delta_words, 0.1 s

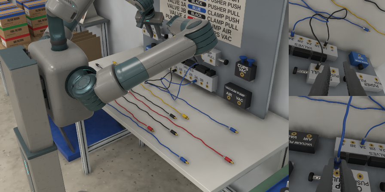R 239 733 1551, 46 82 34, -60 0 80, 13. L 35 655 1704, 20 82 53, -93 0 36, 30. Base. Camera 979, -2 51 86, 100 3 0

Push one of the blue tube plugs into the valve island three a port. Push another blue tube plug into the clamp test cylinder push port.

R left 20 down 4 away 20 tipaway 0 close 13 L left 25 down 53 away 45 ccw 13 B500500500
